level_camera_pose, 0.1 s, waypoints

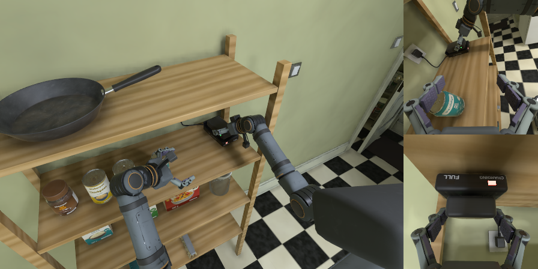R 99 657 811, -43 62 66, -83 0 -55, 96. L -68 561 500, 54 47 70, 59 39 -71, 106. Camera 709, 0 65 76, 100 1 0
R525664453457562566417500445096 L483640375554547570559539429106

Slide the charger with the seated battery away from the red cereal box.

R525662452456562565417500444096
